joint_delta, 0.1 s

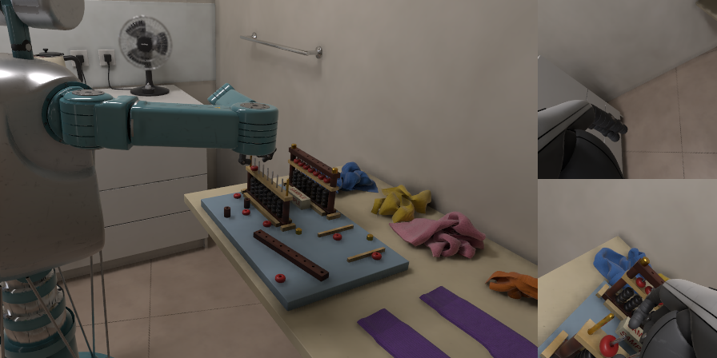R joints 96 52 -91 112 50 -84 87, 552 -263 935, 0 0 -100, 91 -40 0, 21, tips 17 22 107, 17 72 108, 7 43 68. L joints -24 45 20 144 39 -80 26, 318 345 825, -14 -1 -99, -99 0 14, 96, tips 15 12 123, 21 -106 124, 4 -106 125. Torso joints 259. Base. Camera -330 -959 1385, 74 54 -40, 61 -79 4

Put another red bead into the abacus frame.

R533560507510536512445501t500499500i500501500m500501505 L501500498499499500500500 B500500500
